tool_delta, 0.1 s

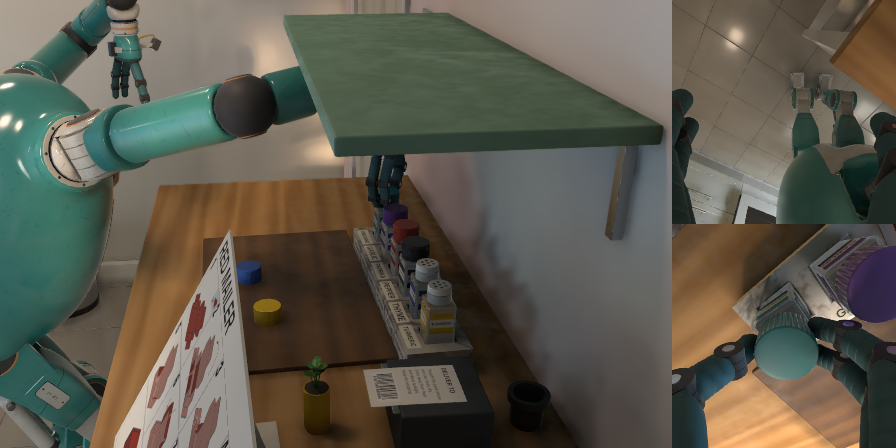R 96 496 1280, -1 100 0, -45 -1 -89, 33, tips 0 -25 144, 12 25 146, -12 26 146. L -475 422 1722, 0 100 1, 61 1 -80, 126, tips 0 75 145, 12 -74 147, -12 -74 147. Base. Camera 617, 0 40 92, 100 0 0

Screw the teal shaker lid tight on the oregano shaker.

R500500500500500555486t500531485i500473490m500474490 L500500499 B500500500
